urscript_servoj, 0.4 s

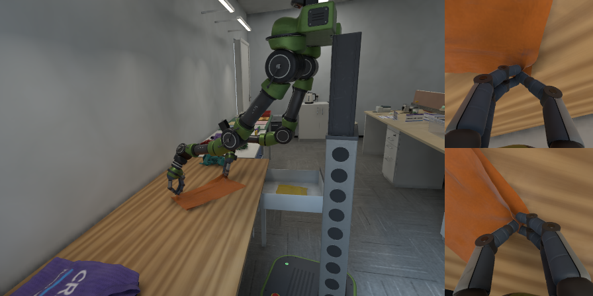R joints 1 11 79 42 -99 55, 548 -136 822, 24 15 -96, 52 -85 0, 0, tips 0 -5 145, 12 4 147, -12 2 146. L joints -8 34 45 -41 -67 -92, 692 195 821, 8 -4 -100, 42 91 0, 0, tips 0 3 145, 12 -5 146, -12 -5 146. Torso joints 699. Base. Camera -142 1185 1411, 45 -85 -27, -89 -45 -6
servoj([0.0187, 0.1864, 1.3713, 0.7315, -1.7217, 0.9525]) # right
rq_move(255) # right
set_thumb([0.000, -0.005, 0.145]) # right
set_index([0.012, 0.004, 0.147]) # right
set_middle([-0.012, 0.002, 0.146]) # right
servoj([-0.1446, 0.5872, 0.7845, -0.7082, -1.1652, -1.6010]) # left
rq_move(255) # left
set_thumb([0.000, 0.003, 0.145]) # left
set_index([0.012, -0.005, 0.146]) # left
set_middle([-0.012, -0.005, 0.146]) # left
set_torso([0.699])
set_base([0.000, 0.000, 0.0000])

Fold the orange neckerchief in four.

servoj([0.0188, 0.2100, 1.3133, 0.7214, -1.6999, 0.9332]) # right
set_thumb([0.000, 0.019, 0.131]) # right
set_index([0.012, -0.016, 0.136]) # right
set_middle([-0.012, -0.017, 0.136]) # right
servoj([-0.1486, 0.6577, 0.6265, -0.7354, -1.1028, -1.5346]) # left
set_thumb([0.000, -0.019, 0.131]) # left
set_index([0.012, 0.011, 0.138]) # left
set_middle([-0.012, 0.012, 0.137]) # left
set_base([0.000, 0.000, 0.0002])
